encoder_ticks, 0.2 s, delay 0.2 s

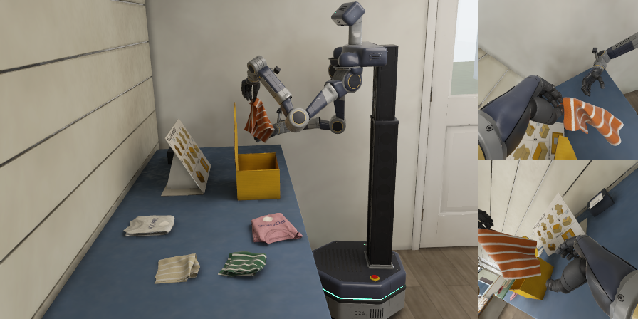R joints 51 8 -45 77 98 -65 -9, 484 -60 150, -9 100 -3, 100 9 1, 60, tips 15 9 124, 21 84 125, 4 84 125, -13 85 122, -28 86 110. L joints 30 64 -31 87 81 -98 -32, 515 112 367, 8 -23 -97, -31 92 -24, 1, tips 16 -42 122, 21 -58 125, 4 -57 124, -12 -54 121, -28 -56 109. Torso joints 637. Base. Camera 270 2323 728, 14 -95 -29, -99 -13 -4
2630,2144,1534,2927,3161,1308,1951,60,15,9,124,21,84,125,4,84,125,-13,85,122,-28,86,110,2385,2774,1694,3038,2969,933,1687,1,16,-42,122,21,-58,125,4,-57,124,-12,-54,121,-28,-56,109,637,0,0,2048

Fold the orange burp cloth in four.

2666,2037,1568,2986,3129,1363,1905,54,15,15,124,21,81,125,4,82,125,-13,84,122,-28,86,110,2389,2752,1657,3141,2860,997,1859,0,16,-46,120,21,-53,123,4,-56,124,-12,-54,121,-27,-56,109,637,0,0,2048
